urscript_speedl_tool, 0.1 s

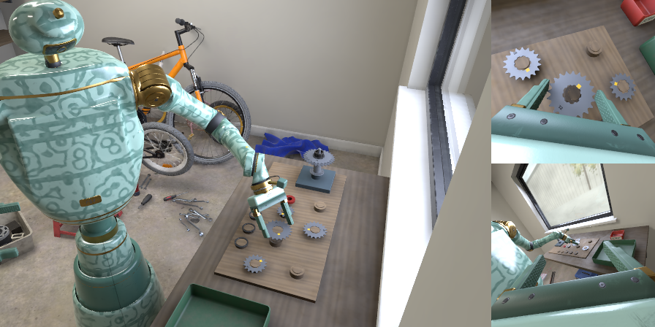R -482 568 603, 93 7 36, 34 19 -92, 110. L 101 848 909, 36 80 -48, -80 1 -60, 87. Base. Camera 919, 0 56 83, 100 0 0

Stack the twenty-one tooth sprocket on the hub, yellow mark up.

speedl(in_tool([0.000, 0.000, 0.000, 0.00, 0.00, 0.00]), a=5) # right
rq_move(0) # right
speedl(in_tool([0.001, -0.160, -0.084, 0.79, -0.01, -1.00]), a=5) # left
rq_move(77) # left
set_base([0.000, 0.000, 0.00])
